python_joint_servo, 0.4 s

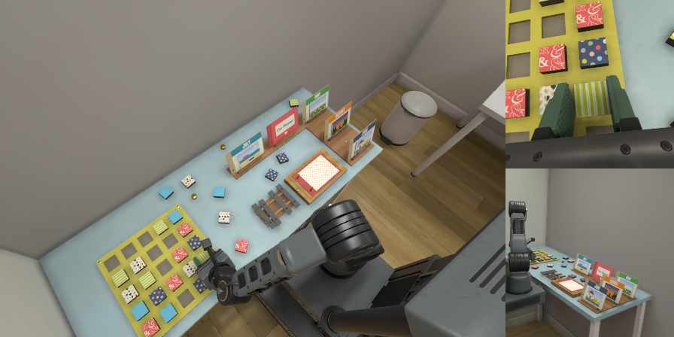R joints -67 23 123 -80 46 -47, 347 345 52, 76 0 -65, 0 -100 0, 38. Torso joints 392. Base. Camera 143 387 920, 34 -37 -86, -68 -73 5
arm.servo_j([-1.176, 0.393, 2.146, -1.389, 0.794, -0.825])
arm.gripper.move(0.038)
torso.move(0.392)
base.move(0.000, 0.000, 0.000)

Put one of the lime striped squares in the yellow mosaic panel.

arm.servo_j([-1.169, 0.399, 2.151, -1.404, 0.788, -0.811])
arm.gripper.move(0.033)
